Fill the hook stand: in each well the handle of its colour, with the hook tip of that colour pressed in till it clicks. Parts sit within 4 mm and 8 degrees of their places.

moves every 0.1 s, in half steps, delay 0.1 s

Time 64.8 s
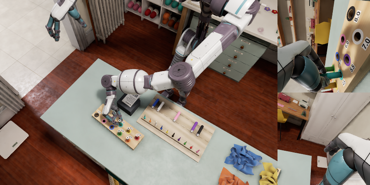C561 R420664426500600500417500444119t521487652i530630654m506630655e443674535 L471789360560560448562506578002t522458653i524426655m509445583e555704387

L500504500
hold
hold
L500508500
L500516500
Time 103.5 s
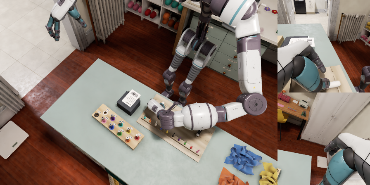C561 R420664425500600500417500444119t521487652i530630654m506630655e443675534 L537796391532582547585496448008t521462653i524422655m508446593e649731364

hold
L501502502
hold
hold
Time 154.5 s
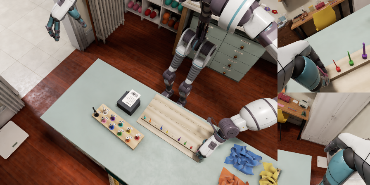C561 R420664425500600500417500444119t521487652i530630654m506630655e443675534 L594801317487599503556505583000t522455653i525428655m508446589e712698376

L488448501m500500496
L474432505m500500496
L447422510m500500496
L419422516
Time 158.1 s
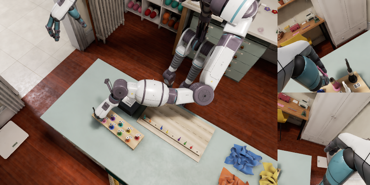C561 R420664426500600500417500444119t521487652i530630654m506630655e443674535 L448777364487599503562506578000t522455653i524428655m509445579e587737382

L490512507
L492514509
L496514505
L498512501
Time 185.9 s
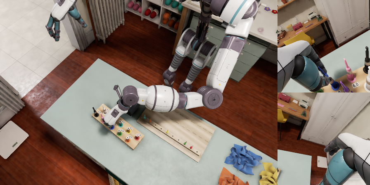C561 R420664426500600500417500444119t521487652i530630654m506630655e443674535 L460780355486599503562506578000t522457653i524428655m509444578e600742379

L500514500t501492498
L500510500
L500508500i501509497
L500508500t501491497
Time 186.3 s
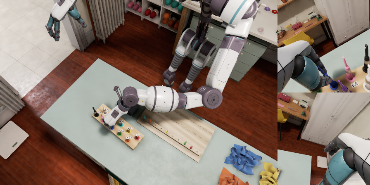C561 R420664426500600500417500444119t521487652i530630654m506630655e443674535 L460781355486599503562506578000t522456653i524428655m509444578e600742380

L500508500t501490497i501511497
L500508500t501489497e502496496
L500506500i502511496
Lt501487496i502513495
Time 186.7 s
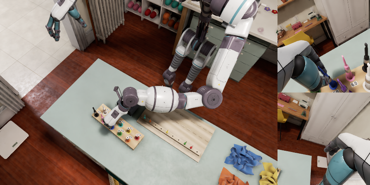C561 R420664426500600500417500444119t521487652i530630654m506630655e443674535 L460782354486599503562506578000t522456653i524429655m509444578e600742379

Lt502485496i503515495
Lt502483495i503516495
L500504500t503479492i504521492
L500510500t503478492i504523491
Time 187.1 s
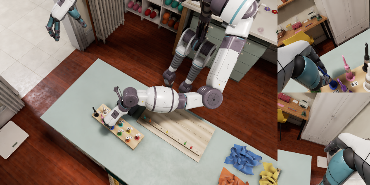C561 R420664426500600500417500444119t521487652i530630654m506630655e443674535 L460782355486599503562506578000t522455653i525429655m509444578e600742379

L500514500i503523490
L500514500i502524490
L500516500
hold
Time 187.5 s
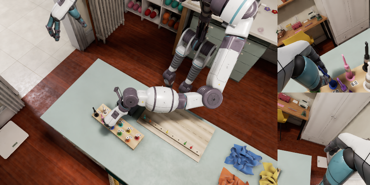C561 R420664426500600500417500444119t521487652i530630654m506630655e443674535 L460784355486599503562506578000t521454653i530429655m509444578e600743380

L500514500
L500512500t507479492
L500512500
Lt510479493
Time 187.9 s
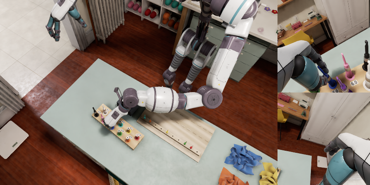C561 R420664426500600500417500444119t521487652i530630654m506630655e443674535 L460785354486599503562506578000t518453652i530430655m509444578e600743380

L500510500
hold
Lt511479493i498523490
hold
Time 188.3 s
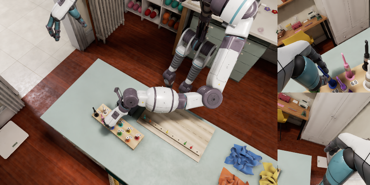C561 R420664426500600500417500444119t521487652i530630654m506630655e443674535 L460785355485599503562507578000t518454652i528430655m509444578e600743380

Lt513479492
L500512500i504521491
hold
Lt504478492
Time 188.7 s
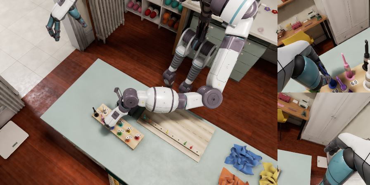C561 R420664426500600500417500444119t521487652i530630654m506630655e443674535 L460785354486599503562506578000t527454653i524429655m509444578e600743380

hold
L499502498t502484495i503517494
L500500500t501495498i501506498
L498500501t501500500i500499500
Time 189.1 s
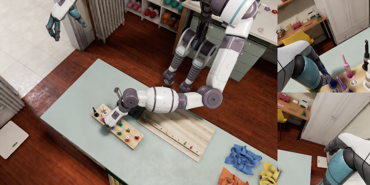C561 R420664426500600500417500444119t521487652i530630654m506630655e443674535 L460785354486599503562506578000t527455653i524428655m509444578e600743380

Lt500501500
hold
Lt500501500i500500499
Lt500502500i499498500
Lt499507500i499493500m500502503
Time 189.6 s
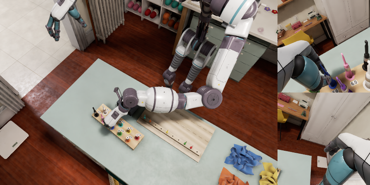C561 R420664426500600500417500444119t521487652i530630654m506630655e443674535 L460785355486599503562506578001t527457653i524426655m509444578e600743380

Lt497508500i499492500m500501505
Lt496506500i499495500m500501510
hold
Lt498500500m500500504
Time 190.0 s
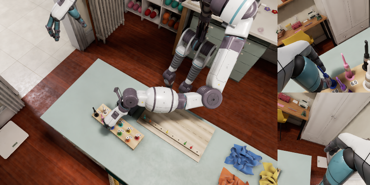C561 R420664426500600500417500444119t521487652i530630654m506630655e443674535 L460785355486599503562506578012t523465653i523419655m509446587e600743380

L506498495m500500503
L514490489t499500500m500500503
L528478481
L540470477m500500503
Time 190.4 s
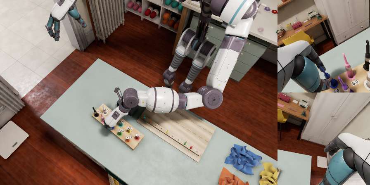C561 R420664426500600500417500444119t521487652i530630654m506630655e443674535 L463782353486599503562506578012t522465653i523419655m509446591e603742378

L563468484
L588468506
L608478526499496498500i500501500e600506479
L616490542500494497500t500496499i501505499m500500499e605510485
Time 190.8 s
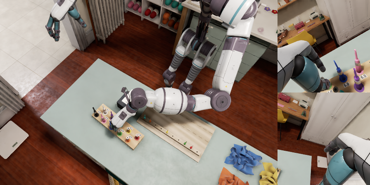C561 R420664425500600500417500444119t521487652i530630654m506630655e443674535 L479776353485599502561507579012t522465653i523419655m509446593e619743374

L614504554500494497500t499499500i500502500m500499500e603514496
L612516560502494499500t500498500i500503500e600518506
L603526562t501493498i501507498m500500497e594516511
L596536563502496496500t500501500i500501500m500500501e587516514
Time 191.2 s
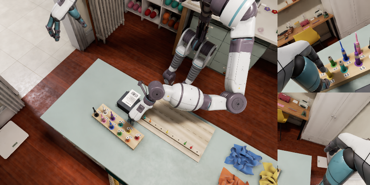C561 R420664426500600500417500444119t521487652i530630654m506630655e443674535 L502778364485599501558508581006t522461652i524424654m509445592e640746374

L573536550t500501501i500497501m500500501e565512516
L544532532e540508512
L519524515
hold
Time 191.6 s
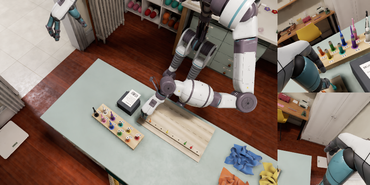C561 R421664426500600500417500444119t521487652i530630654m506630655e443674535 L513783371486599501557507582008t522462653i524422655m509445593e650748377

hold
hold
hold
hold
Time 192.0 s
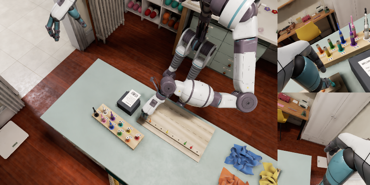C561 R420664426500600500417500444119t521487652i530630654m506630655e443674535 L513785372487599502557506582008t522462653i524422655m509445593e650748377

hold
hold
L498512501500498500500
L498524501
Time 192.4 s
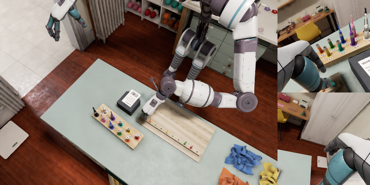C561 R420664426500600500417500444119t521487652i530630654m506630655e443674535 L513785372487599502556506582008t522462653i524422655m509445593e650749377

L500540503
L498548501
L500556500
L500556500501500502500e507512512
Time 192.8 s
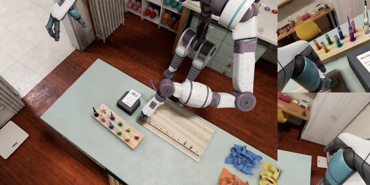C561 R420664426500600500417500444119t521487652i530630654m506630655e443674535 L513795372487599502556506582008t522462653i524422655m509445593e651752380

L500546500
L500530500t500497500i500503500
L500516500t500494500i500506500
L502508499
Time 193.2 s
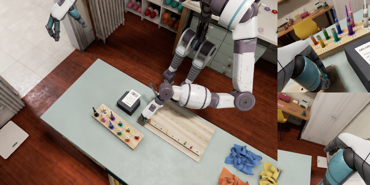C561 R420664426500600500417500444119t521487652i530630654m506630655e443674535 L513802372486599502556506582002t522458654i524425655m509445593e652754382

Lt500495500i501506500
Lt500499499i501502499
Lt500493497i501508497m500500498
Lt501485495i502515495m500501496
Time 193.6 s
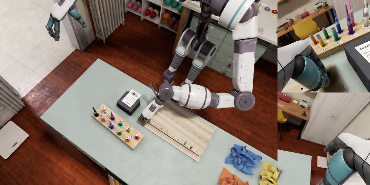C561 R420664426500600500417500444119t521487652i530630654m506630655e443674535 L513802372486599502556506583000t522457653i524428655m509445592e652754382

L500498500t502481494i503518494
L500486500m500500496
L499472498i503518493m500500496
L491456495m500500496
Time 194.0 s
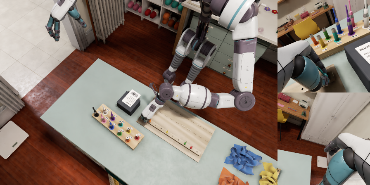C561 R420664426500600500417500444119t521487652i530630654m506630655e443674535 L513798372486599502556506583000t522456653i524429655m509446586e652753381

L477446490m500500496
L447438477500504500500e445480477
L419436464499506498500t502482494m500500496e418474472
L400438456500506500500e401474476
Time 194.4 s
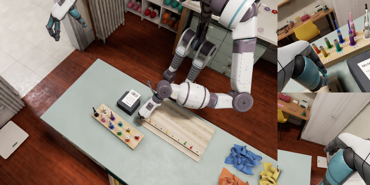C561 R421664426500600500417500444119t521487652i530630654m506630655e443674535 L503787367486599502558506581000t522456653i524429655m509446583e641749377

L395446455502506499500m500499497e398476482
L396456456500506500500e400476488
L402464461498506501500e407476493
L427482478e433486501
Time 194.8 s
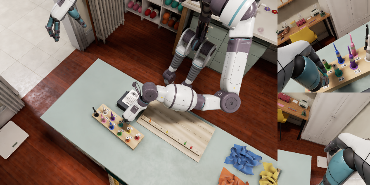C561 R420664426500600500417500444119t521487652i530630654m506630655e443674535 L480777358488599503562505578000t522456653i524429655m509445580e620744374

L454498493
L480504500m500499499
L494502499
hold
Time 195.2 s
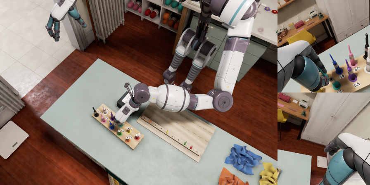C561 R420664426500600500417500444119t521487652i530630654m506630655e443674535 L475777358487599503562506578000t522456653i524429655m509444579e614743375

hold
hold
hold
hold
L494504505
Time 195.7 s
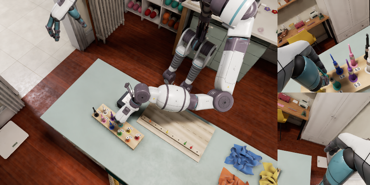C561 R420664426500600500417500444119t521487652i530630654m506630655e443674535 L476777357487599503562506578000t522456653i524429655m509444579e614744375

L489510509
L489514509
L494514505
L497512502
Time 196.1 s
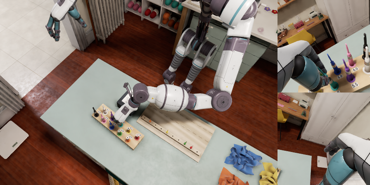C561 R420664426500600500417500444119t521487652i530630654m506630655e443674535 L474780359487599503562506578000t522456653i524429655m509444579e613745377

L498510501
L500508500
L500506500
L500508500
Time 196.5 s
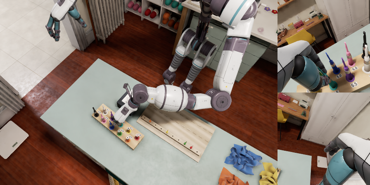C561 R420664426500600500417500444119t521487652i530630654m506630655e443674535 L474782359487599503562506578000t522456653i524429655m509444579e613745377

L500508500
hold
hold
hold
L500506500t504478492i504520492
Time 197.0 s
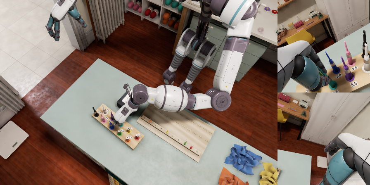C561 R420664426500600500417500444119t521487652i530630654m506630655e443674535 L474782359487599503562506578000t522456653i524429655m509444579e613746377

L500512500i504521492
L500516500t504477492
L500514500t503478492
L500514500i502522491
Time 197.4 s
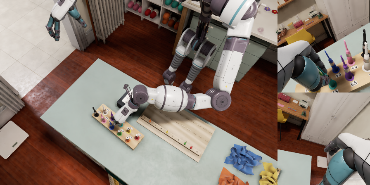C561 R420664426500600500417500444119t521487652i530630654m506630655e443674535 L474784359487599503562506578000t522455653i526429655m509444579e613746378

hold
L499514498
hold
hold
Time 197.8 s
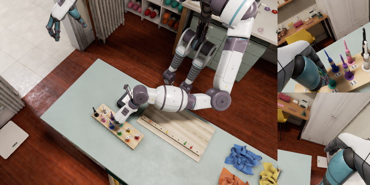C561 R420664426500600500417500444119t521487652i530630654m506630655e443675535 L474785359487599503562506578000t522455653i524429655m509444579e613747378

L500508500
L500510500
hold
hold
hold
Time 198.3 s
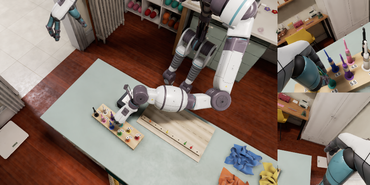C561 R420664426500600500417500444119t521487652i530630654m506630655e443674535 L474785359486599503562506578000t522455653i524429655m509444579e613747378

L499500498t501489496i502511496
Lt500501500i500501500
Li500499500
hold
Lt501500500i500499500
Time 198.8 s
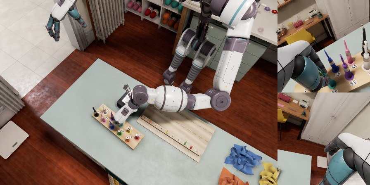C561 R420664426500600500417500444119t521487652i530630654m506630655e443674535 L474785359487599503562506578002t522457653i524427655m509444579e613747378

Lt500501500
Lt500505500i499495500m500500501
Lt500508500i499492499m500499504
Lt499506500m500502508
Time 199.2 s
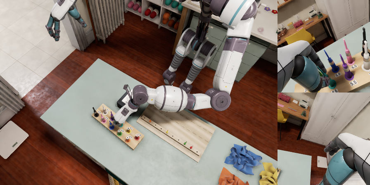C561 R420664426500600500417500444119t521487652i530630654m506630655e443674535 L474785359487599503562506578006t522460653i524424655m509444579e613747378

Li499497500m500504507
L502500499m500501507
L510492493m500500506
L522484483m499498504
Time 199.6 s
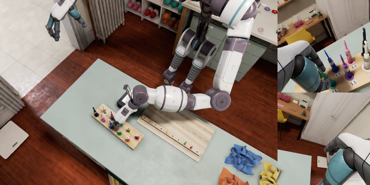C561 R420664426500600500417500444119t521487652i530630654m506630655e443674535 L474785359487599503562506578012t521465653i523419655m509446589e614746378

L542470470m499500503
L566464462
L593466454m500500501e587478469
L612476455502498499500t500499500i500502500e608478470
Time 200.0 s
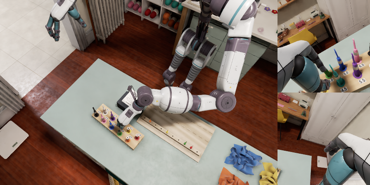C561 R420664426500600500417500444119t521487652i530630654m506630655e443674535 L487777351487599503562506578012t521465653i523419655m508446593e626743373

L622488459502496499500e620478479
L626496464t500494499i501507499m500500498e623478486
L626498467502498499500t500498500i500501500m500500501e627472491
L627504468502496499500t500497499i500504499m501500500e626468497
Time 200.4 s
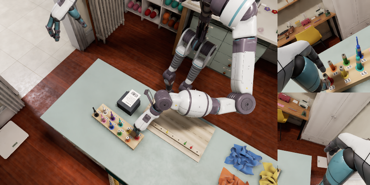C561 R420664426500600500417500444119t521487652i530630654m506630655e443674535 L509775344486599502560506580007t522462653i524423654m508446592e651738369

L627508468t500501501i500498501m500500501e627462501
L625508469e626454504
L626512471502498499500e624446508
L626512474502496499500e620436511
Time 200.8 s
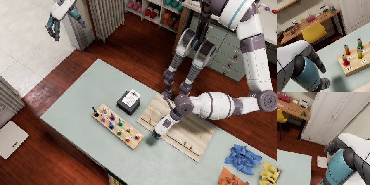C561 R420664426500600500417500444119t521487652i530630654m506630655e443675535 L535777337486599502559506581008t521462653i524422655m508446593e677729370

L626514474500496500500e615426515
L623518476
L617522478502498499500
L604522481
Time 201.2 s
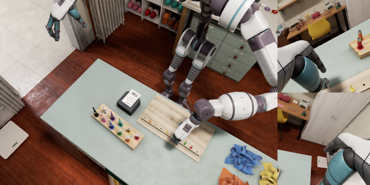C561 R420664426500600500417500444119t521487652i530630654m506630655e443674535 L562780332486599502557506582008t521462653i524422655m508446593e700713374

L575524486
L544522492
L518514497
L503506498
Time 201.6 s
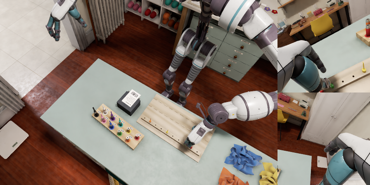C561 R420664426500600500417500444119t521487652i530630654m506630655e443674535 L576784329486599502556506583008t521462653i524422655m508446593e708705376

hold
hold
hold
L501512502
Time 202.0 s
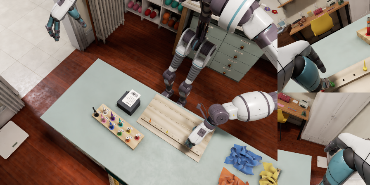C561 R420664426500600500417500444119t521487652i530630654m506630655e443674535 L576784329487599502556506583008t521462653i524422655m508446593e708705376

L500524500
L500540500
L499548498
L499556498
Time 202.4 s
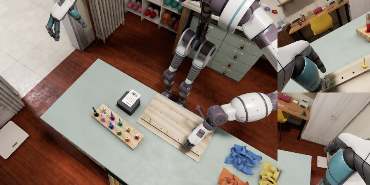C561 R420664426500600500417500444119t521487652i530630654m506630655e443674535 L576793329487599503556505583008t521462653i524422655m508446593e707709377

L500556500
L502546499
L500530500t500497500i500504500
L500514500t500494500i501507500
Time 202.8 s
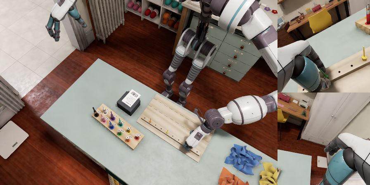C561 R420664426500600500417500444119t521487652i530630654m506630655e443674535 L576802329487599503556505582006t522461654i524424656m508446593e705715378

L500508500t500494500i501507500
L500502500t500494500i501507500
Lt500497499i500505499
Lt501490497i502512496m500500497
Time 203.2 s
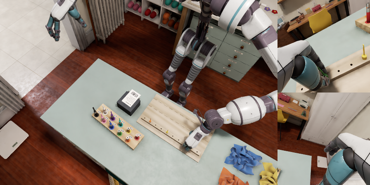C561 R420664426500600500417500444119t521487652i530630654m506630655e443674535 L576802329487599502556506583000t521457654i524428656m508446593e705715378

Lt502483494i503518493m500501496
L500498500t502481493i503519492m500500496
L500486500t502480493i503520492m500500496e504484495
L498470501m500500496
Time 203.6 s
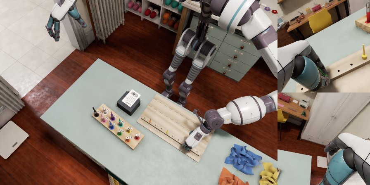C561 R420664426500600500417500444119t521487652i530630654m506630655e443674535 L576800329487599502556506583000t521456653i524430655m508446587e705714378

L488458501m500500496
L472456506m500500496
L438454507
L405454510500502500500m500500496
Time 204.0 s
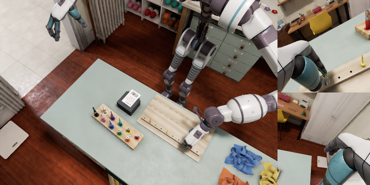C561 R420664426500600500417500444119t521487652i530630654m506630655e443674535 L569792330487599502556506583000t521456653i524430655m508446583e702715376

L383460515
L374462516500502500500
L369466517500504500500m500499498e385564478
L368468515e379554480
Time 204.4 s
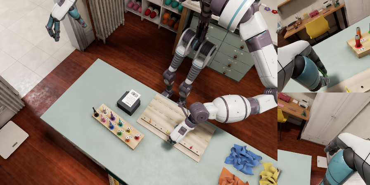C561 R420664426500600500417500444119t521487652i530630654m506630655e443674535 L544784333487599503558505581000t521456653i524430655m508445580e681729372

L370472514497504500500e374546483
L370472514e373540489
L369476517498504501500e371532493
L368478515e369524497
